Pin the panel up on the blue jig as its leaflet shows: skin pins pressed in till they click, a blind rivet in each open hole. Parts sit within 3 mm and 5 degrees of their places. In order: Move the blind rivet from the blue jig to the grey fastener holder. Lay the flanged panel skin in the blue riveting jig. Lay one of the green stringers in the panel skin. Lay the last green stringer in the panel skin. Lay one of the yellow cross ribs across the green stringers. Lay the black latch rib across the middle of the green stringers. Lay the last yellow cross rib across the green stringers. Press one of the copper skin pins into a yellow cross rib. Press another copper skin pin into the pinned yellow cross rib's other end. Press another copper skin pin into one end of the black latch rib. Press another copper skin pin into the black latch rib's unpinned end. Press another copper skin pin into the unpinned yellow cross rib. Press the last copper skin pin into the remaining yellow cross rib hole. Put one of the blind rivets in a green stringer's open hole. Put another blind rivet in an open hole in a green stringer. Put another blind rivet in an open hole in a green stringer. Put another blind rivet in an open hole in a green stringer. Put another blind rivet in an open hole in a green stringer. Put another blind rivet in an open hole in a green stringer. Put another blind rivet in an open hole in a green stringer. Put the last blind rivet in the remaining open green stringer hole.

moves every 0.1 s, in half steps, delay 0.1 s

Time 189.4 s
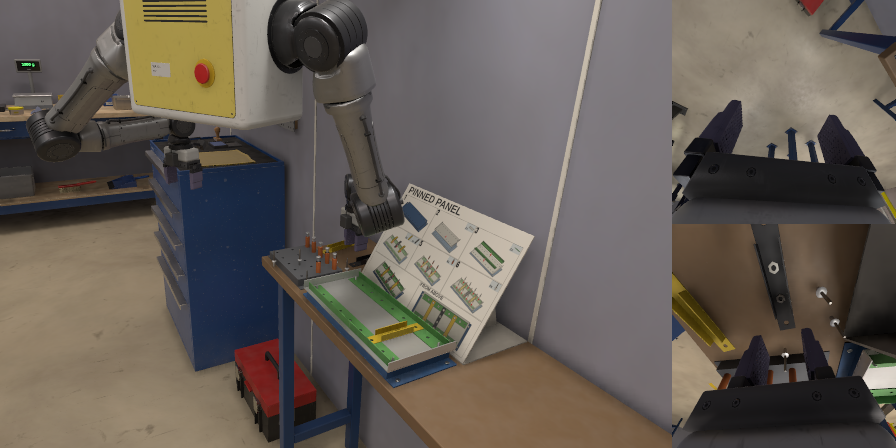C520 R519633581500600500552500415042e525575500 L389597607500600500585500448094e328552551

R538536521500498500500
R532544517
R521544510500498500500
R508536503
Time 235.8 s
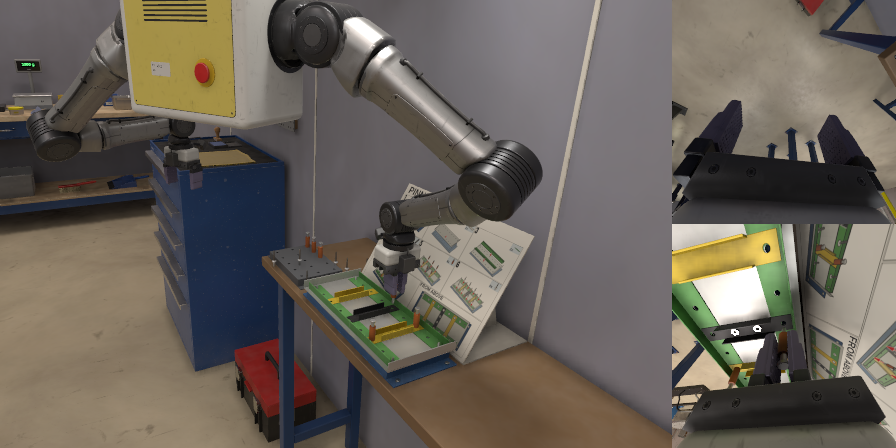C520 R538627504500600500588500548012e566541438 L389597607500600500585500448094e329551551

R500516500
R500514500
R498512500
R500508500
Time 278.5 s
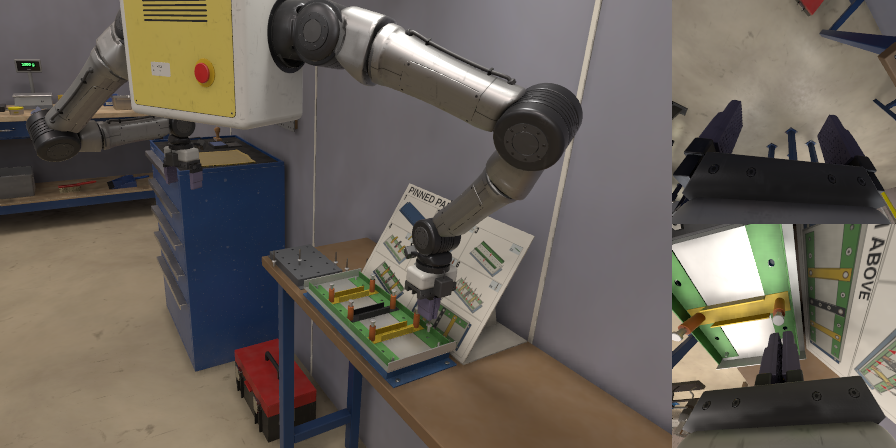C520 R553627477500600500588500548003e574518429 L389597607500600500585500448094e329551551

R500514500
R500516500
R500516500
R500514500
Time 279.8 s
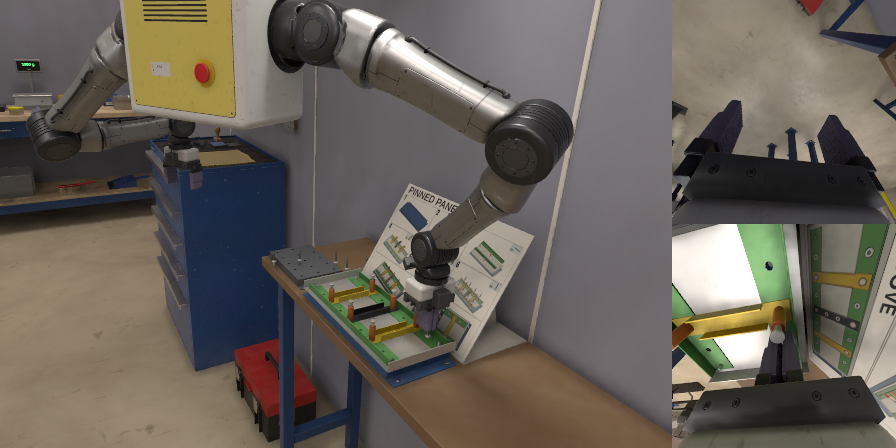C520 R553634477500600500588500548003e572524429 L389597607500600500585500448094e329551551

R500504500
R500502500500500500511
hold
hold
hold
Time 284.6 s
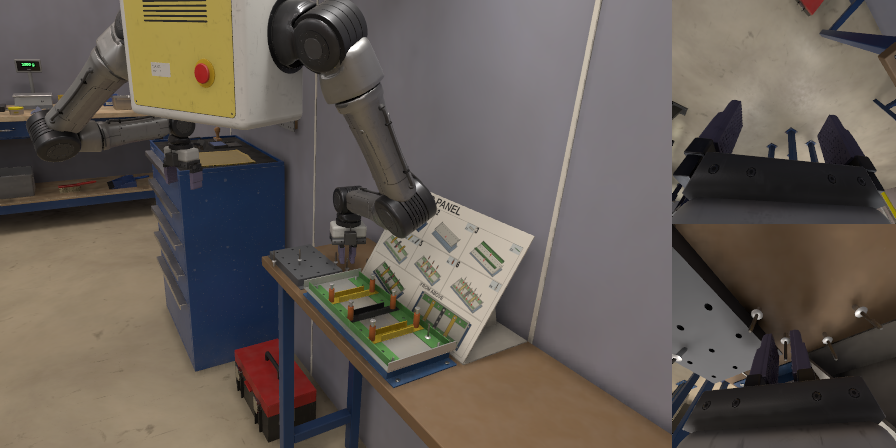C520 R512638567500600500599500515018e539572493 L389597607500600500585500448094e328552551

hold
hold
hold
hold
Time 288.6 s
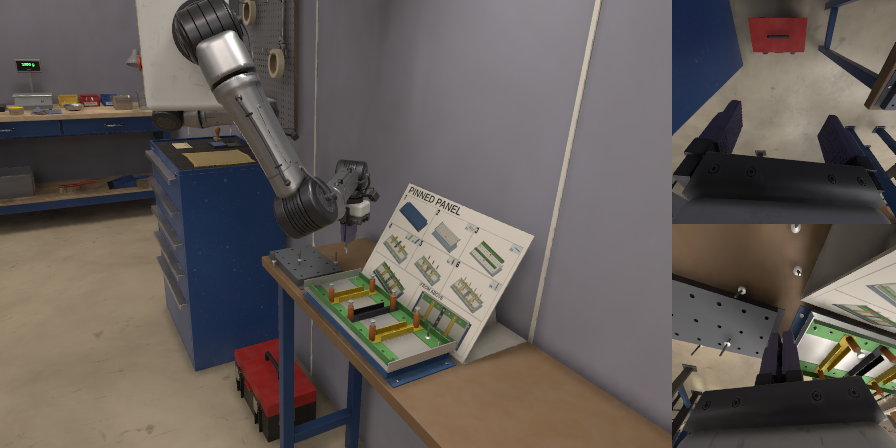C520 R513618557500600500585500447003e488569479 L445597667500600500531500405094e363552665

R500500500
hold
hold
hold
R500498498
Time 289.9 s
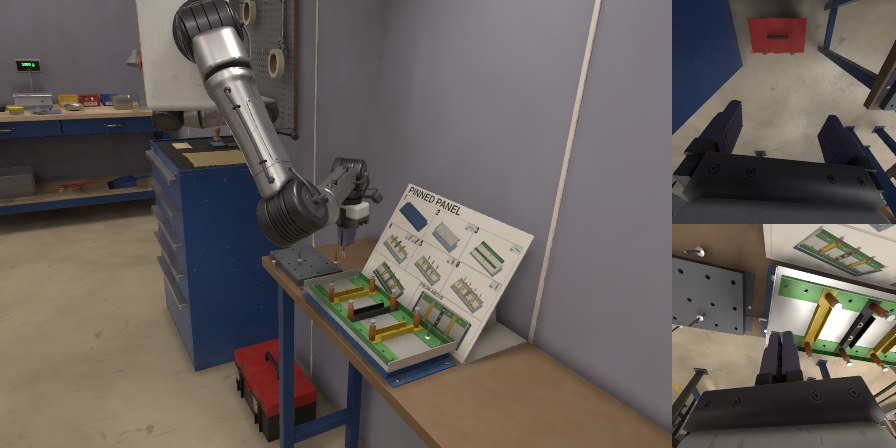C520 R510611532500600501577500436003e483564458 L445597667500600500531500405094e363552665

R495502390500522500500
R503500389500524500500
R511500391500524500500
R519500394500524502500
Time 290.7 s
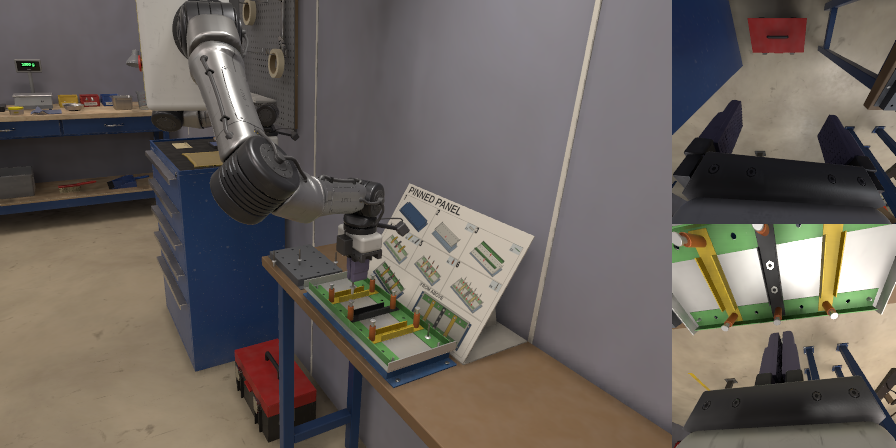C520 R516612485500600500550500414003e472540423 L445597667500600500531500405094e363552665

R554516409500520500500
R551530417500518500500
R541548436500516500500
R526560458500512500500
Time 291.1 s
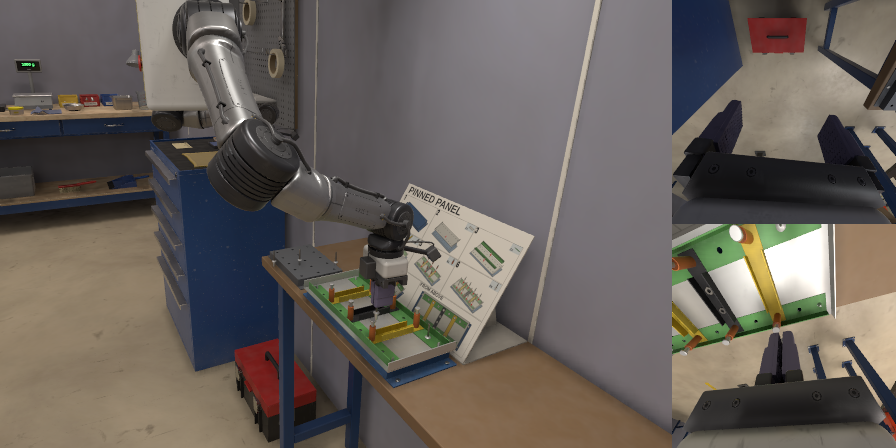C520 R528617466500600500537500407003e472533419 L445597667500600500531500405094e363552665

R512552479498508500500
R505538494
R502520500
R500506500500500498500
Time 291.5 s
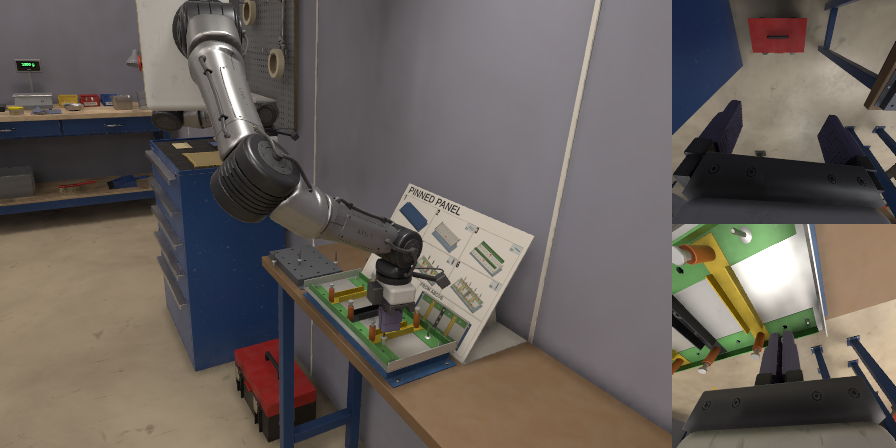C520 R531627462499600500532500405003e472539423 L445597667500600500531500405094e363552665

hold
hold
hold
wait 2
R498504500
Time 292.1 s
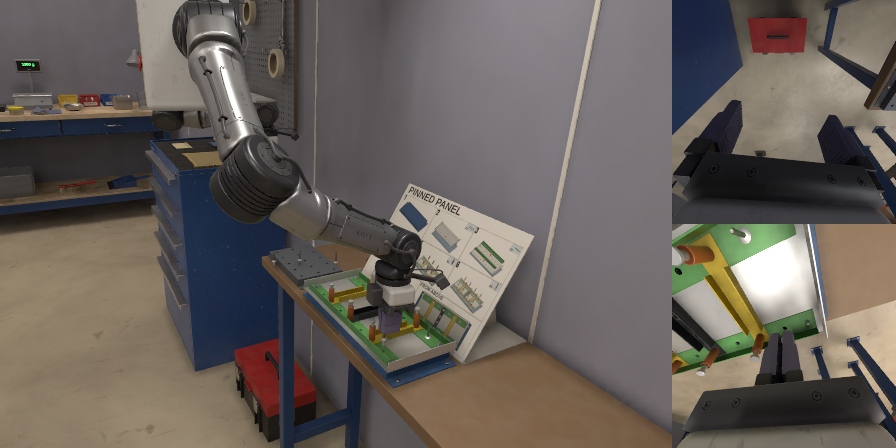C520 R531627462500600500532500405003e471540423 L445597667500600500531500405094e363552665

R498508502
R498514502
R500514500
R500514500
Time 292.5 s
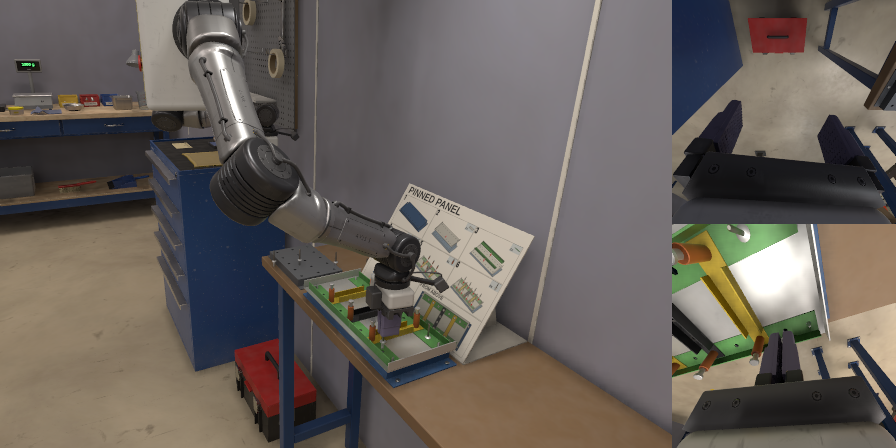C520 R530629462500600500532500405003e471541424 L445597667500600500531500405094e363552665

R500514500
R500512500
R500508500
hold
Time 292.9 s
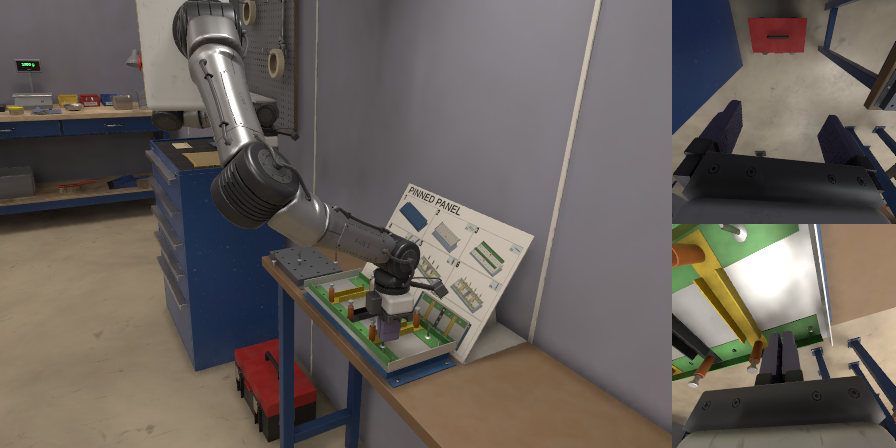C520 R531632462500600500532500405003e471543425 L445597667500600500531500405094e363552665

hold
hold
R500506500
R500512500
R500512500
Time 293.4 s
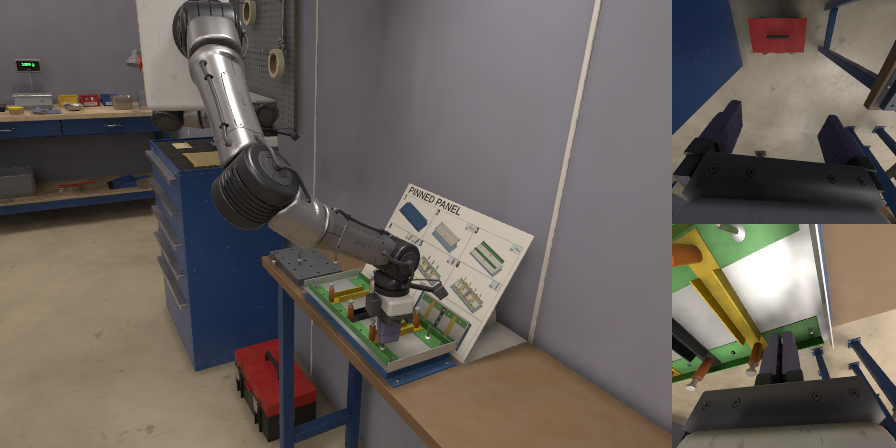C520 R531633462500600500532500405003e471543425 L445597667500600500531500405094e363552665

R500508500
R500504500
R500502500500500500511
hold
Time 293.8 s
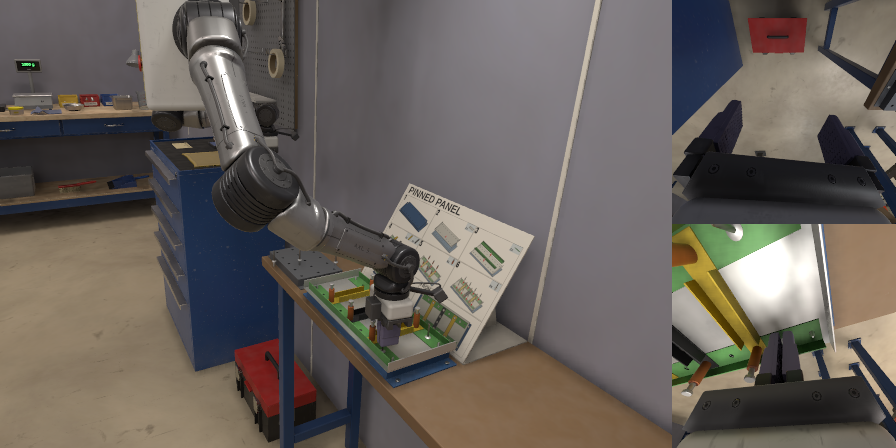C520 R531634462500600500532500405003e471544426 L445597667500600500531500405094e363552665

hold
hold
hold
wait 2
R500488500
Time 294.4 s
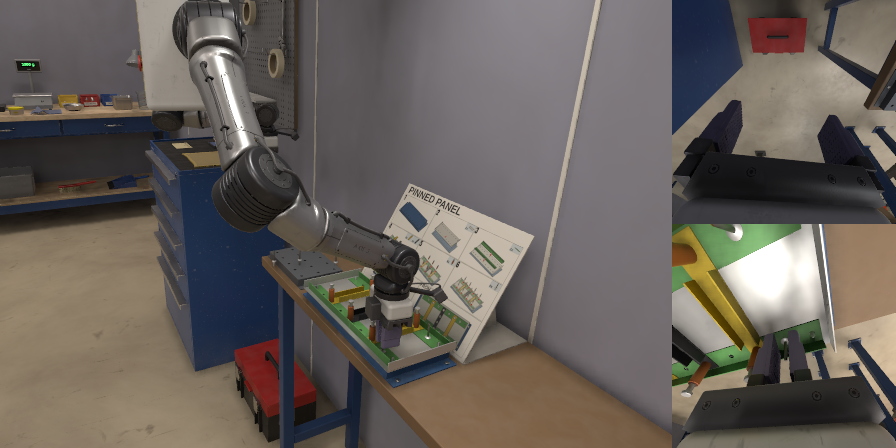C520 R531634462500600500532500405014e471544427 L445597667500600500531500405094e363552665

R498472502
R497450510
R494436527502500500504
R488438551502500498500
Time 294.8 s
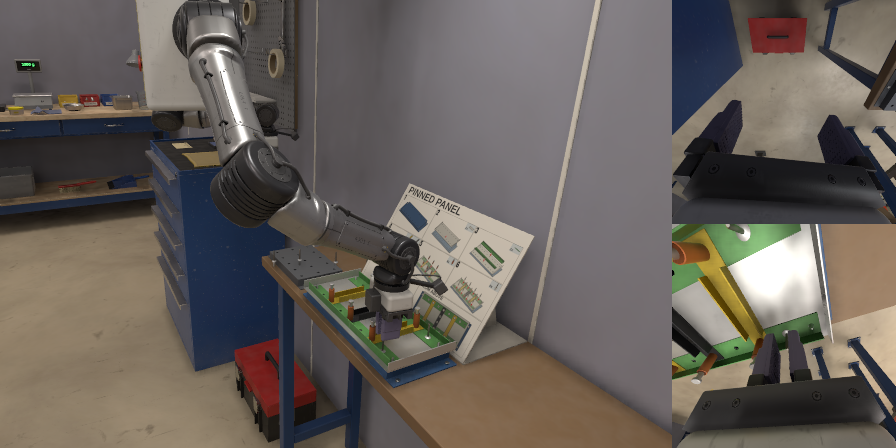C520 R530628463500600500532500405014e471541424 L445597667500600500531500405094e363552665

R482452576
R478470594502500498500
R477484600502500496500
R477494602502500496500
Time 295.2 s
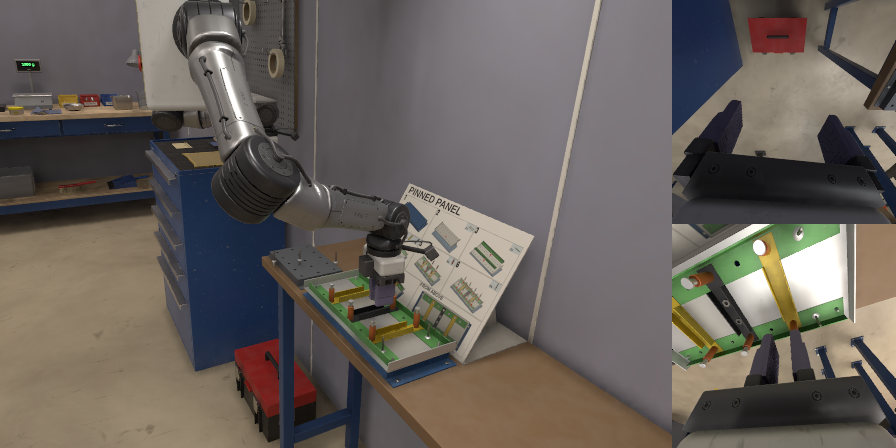C520 R527617478502600501532500405018e472541424 L445597667500600500531500405094e363552665

R477498604504500496500
R477500606503500494500
R475500603501500494500
R477500602502500496500
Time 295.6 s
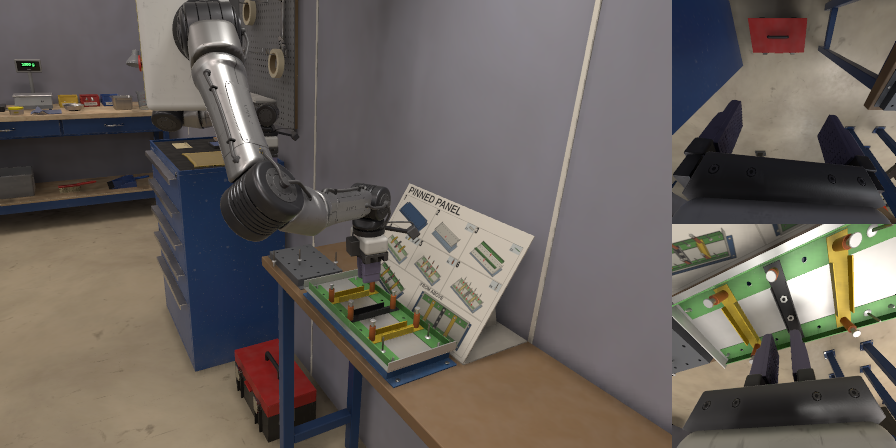C520 R522616501506600502532500405018e473553434 L445597667500600500531500405094e363552665

R477500604501500494500
R477500604501500494500
R475500603504500496500e508542574
R477500602504500496500
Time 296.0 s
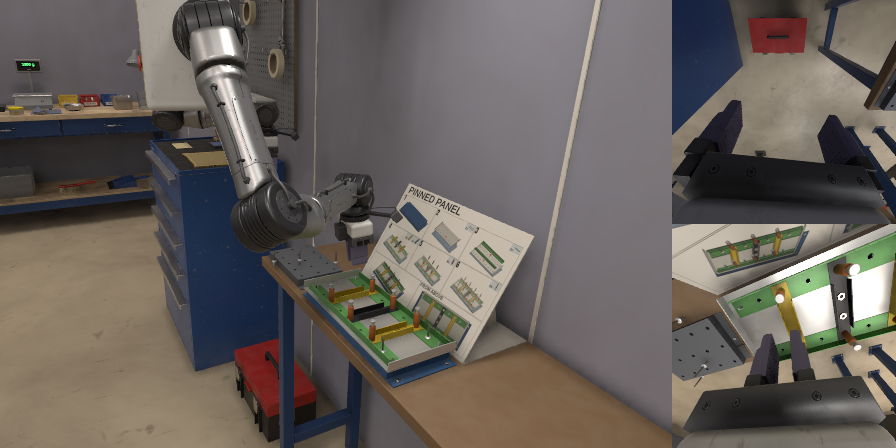C520 R516616524510599503532500405018e473564450 L445597667500600500531500405094e363552665

R477500602501500494500
R475504603501500494500
R477512600502500496500
R477518600502500496500
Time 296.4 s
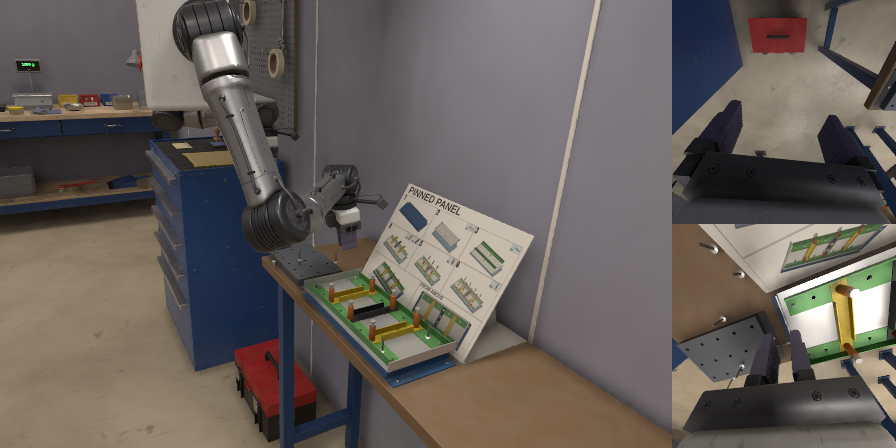C520 R511617546514599505532500405018e474573468 L445597667500600500531500405094e363552665

R476526598502500496500
R477534588502500496500
R482536574502500496500e495508563
R488530549
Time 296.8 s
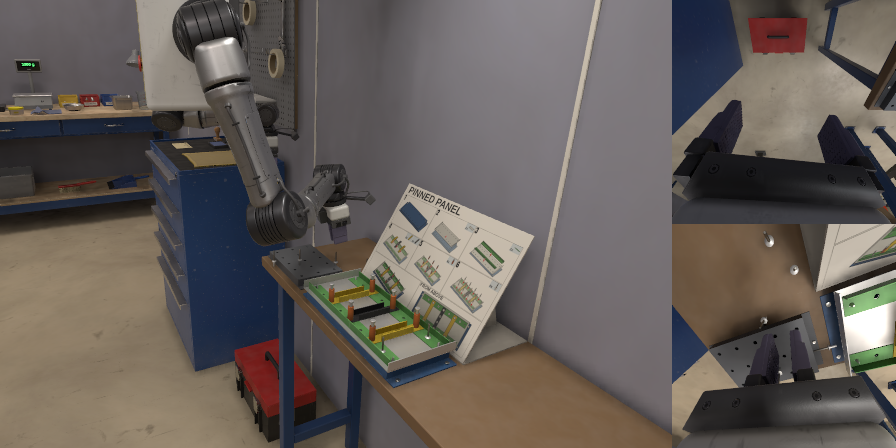C520 R506623567517598506532500405018e472578487 L445597667500600500531500405094e363552665

R494520529
R497510512502500500500
hold
hold
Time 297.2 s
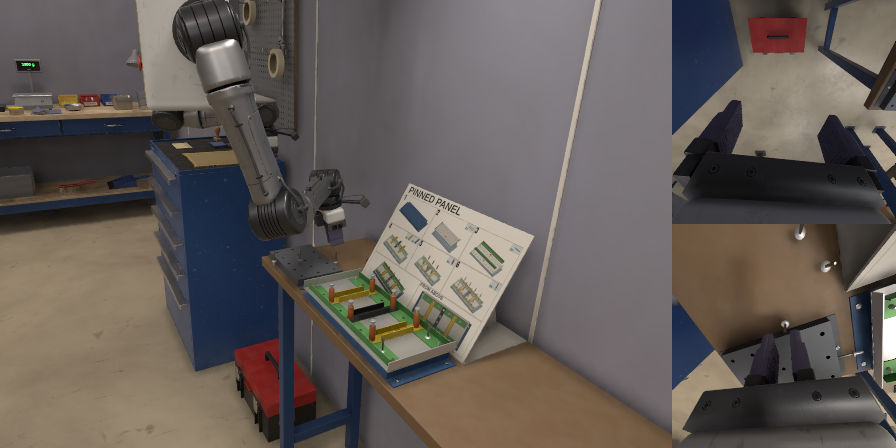C520 R504627575518598506531500405018e472578494 L445597667500600500531500405094e363552665

hold
hold
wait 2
R506508501
R512518503
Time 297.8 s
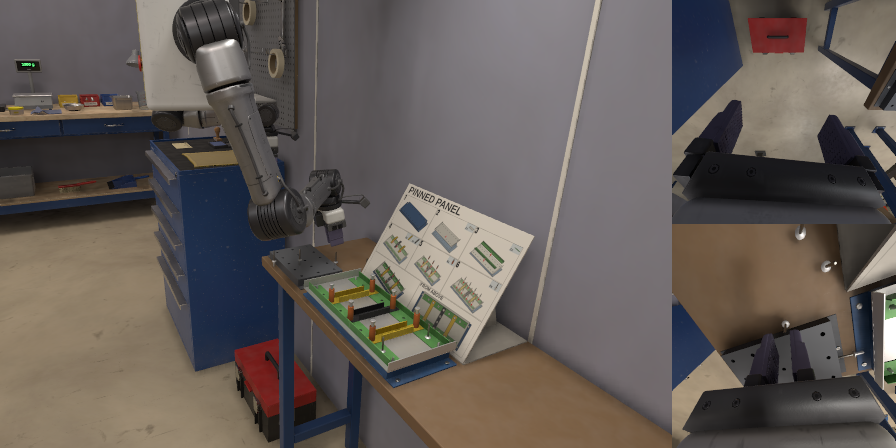C520 R504628575519598507532501405018e472578494 L445597667500600500531500405094e363552665

R514532505
R512542505
R506538503
R502526500
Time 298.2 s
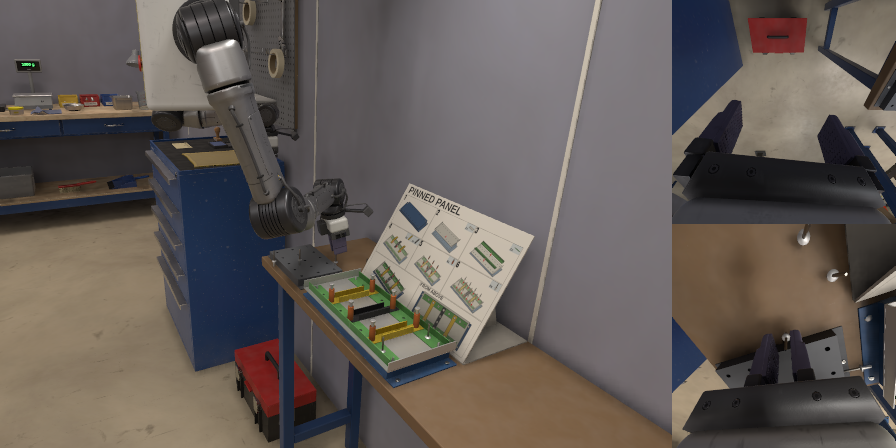C520 R507635576518598507531500405018e472578496 L445597667500600500531500405094e363552665

R500514498
hold
hold
R500498500500500500482
hold
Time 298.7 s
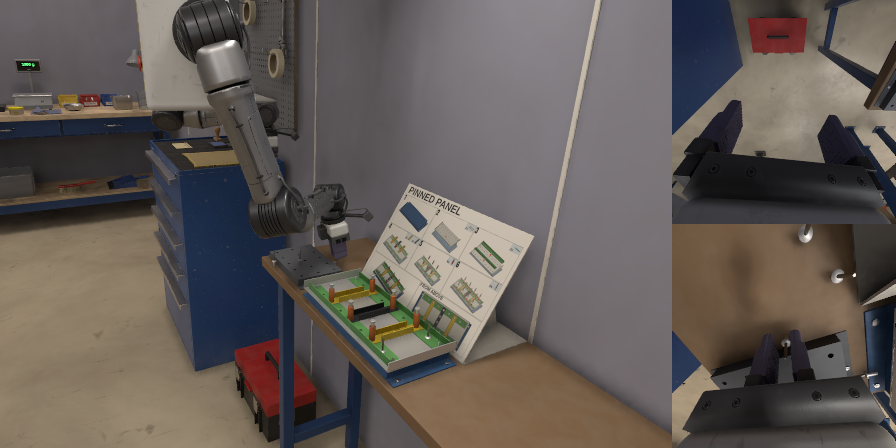C520 R507638576519598507532501405018e472578497 L445597667500600500531500405094e363552665

R500500500
hold
hold
hold
hold
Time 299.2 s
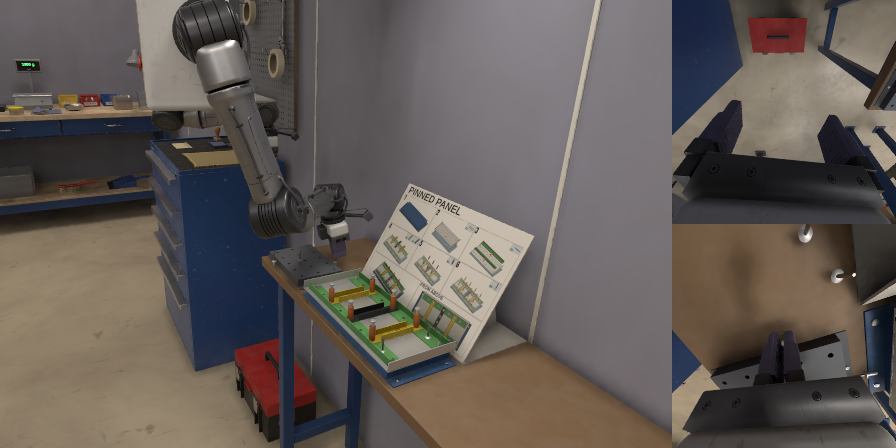C520 R507638576519598507532501405004e472578497 L445597667500600500531500405094e363552665

hold
R500486500
R500470498
R503448488
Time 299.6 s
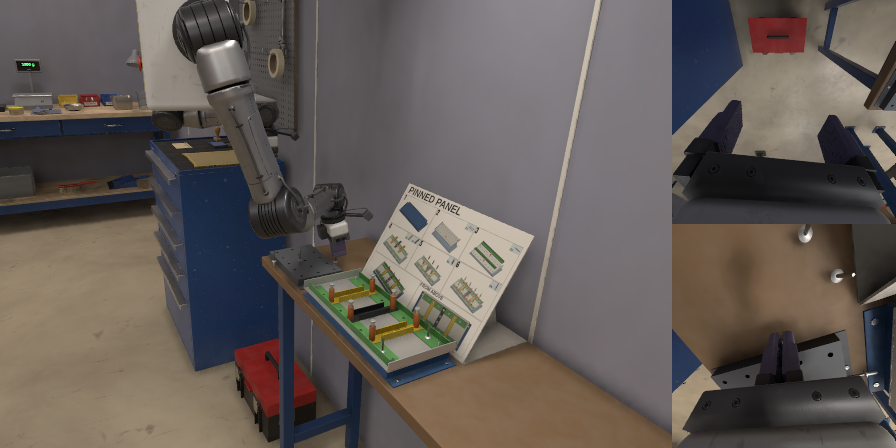C520 R507636576519598507532501405003e472578496 L445597667500600500531500405094e363552665

R506432471
R511434447
R516446424e516486426
R518464406
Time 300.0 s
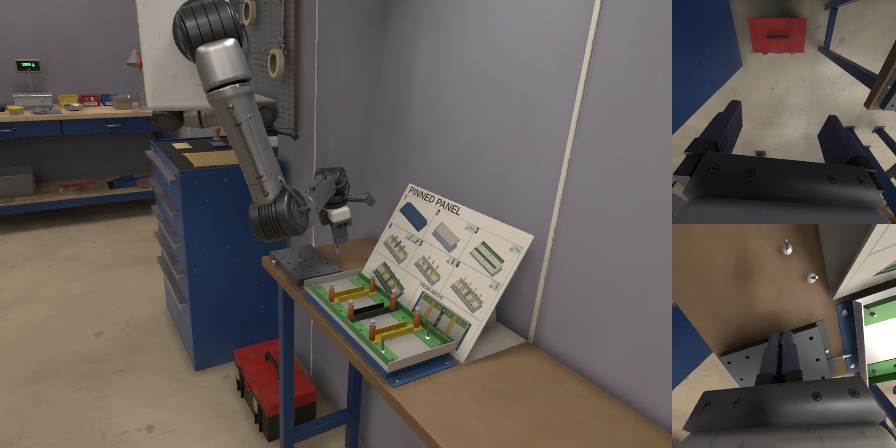C520 R508623570519598507532501405003e473577489 L445597667500600500531500405094e363552665

R521482396
R521494390
R521498390
R521500392
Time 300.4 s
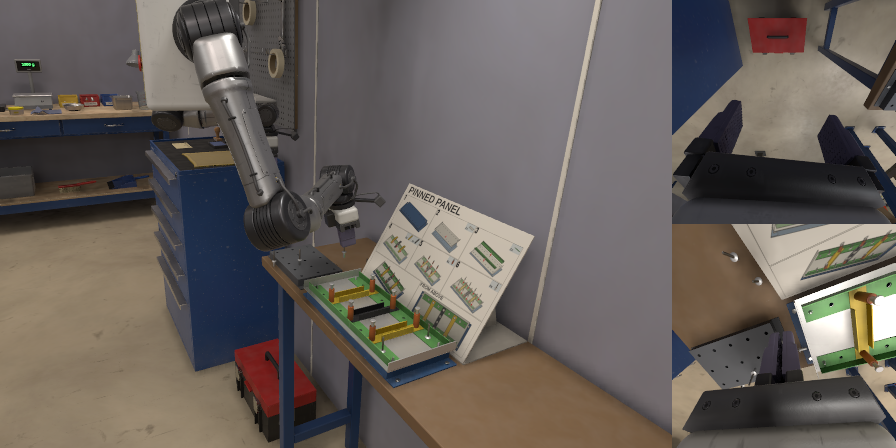C520 R513618547519598507531501405003e474573468 L445597667500600500531500405094e363552665

R523502394
R527502393e500450412
R531500395
R543500398
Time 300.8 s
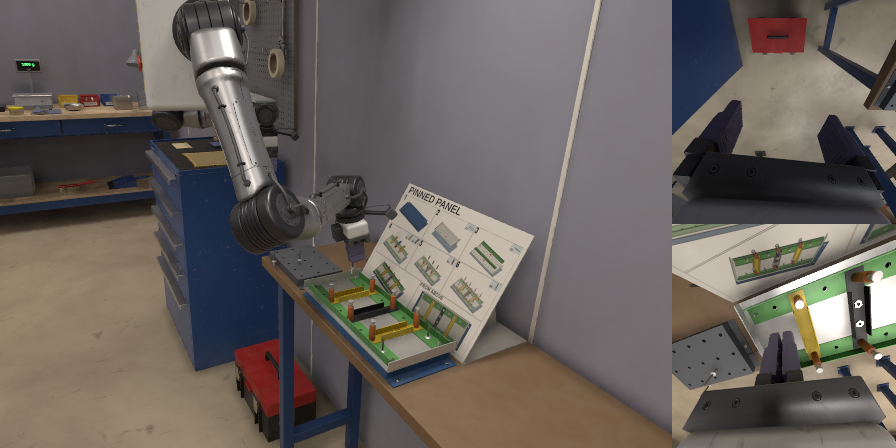C520 R518618524519598507532501405003e473564448 L445597667500600500531500405094e363552665

R554500405
R572502422
R583506437
R582518453
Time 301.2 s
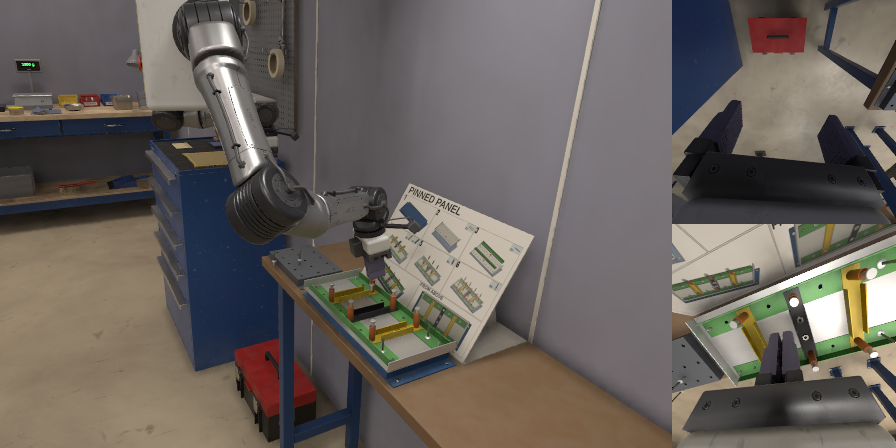C520 R530618503518598507532501405003e475553436 L445597667500600500531500405094e363552665

R571532464
R546536478
R523528490
R508516497
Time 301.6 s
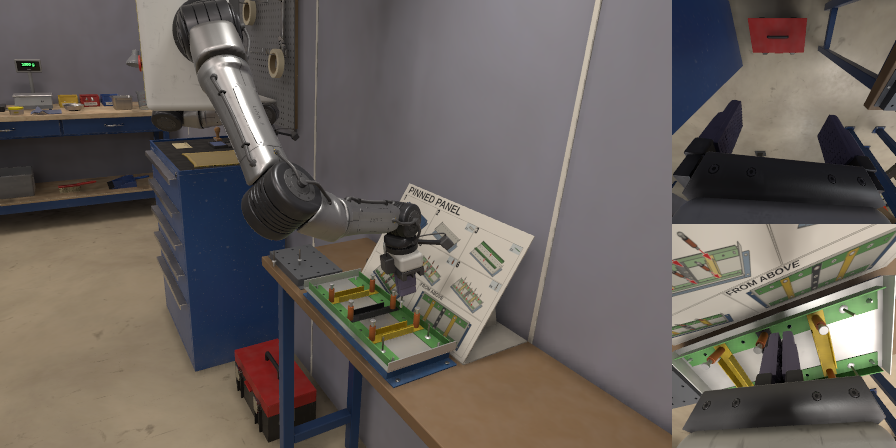C520 R545624495518598507531501405003e480553439 L445597667500600500531500405094e363552665

hold
hold
hold
hold
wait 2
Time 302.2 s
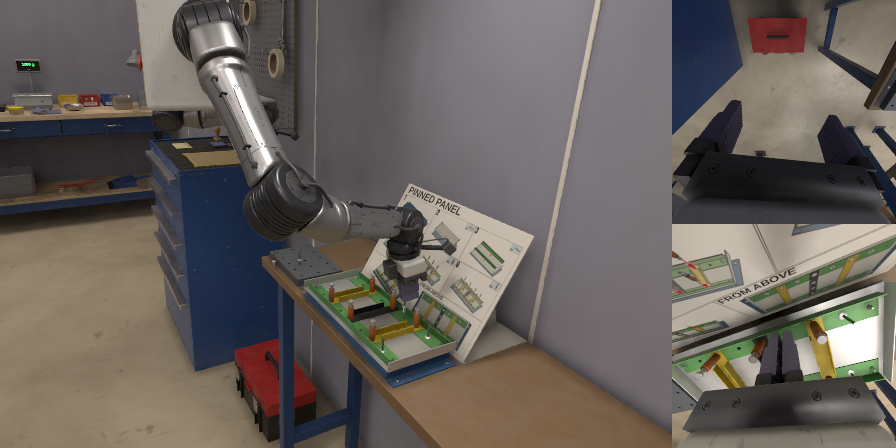C520 R546626495519598507532501405003e480554440 L445597667500600500531500405094e363552665

R500504500
R500510498
R500514500
R498516500
R500514500
